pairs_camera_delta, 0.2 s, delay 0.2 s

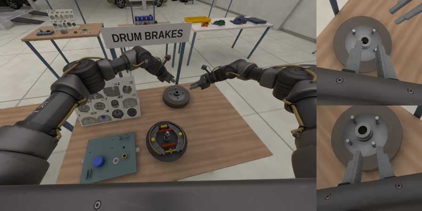R 244 -138 767, -64 24 73, 39 -71 58, 25. L 92 -170 699, 58 15 80, 55 65 -52, 25. Base. Head -1 51. Camera 644, 0 -63 -78

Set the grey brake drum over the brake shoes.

R: position x=+0 y=+0 z=-1 rotation rx=+0.1 ry=+0.0 rz=+0.0 | L: position x=+0 y=+0 z=-1 rotation rx=+0.1 ry=+0.0 rz=+0.0 | base forward=+33 left=+0 turn_left=+0.2
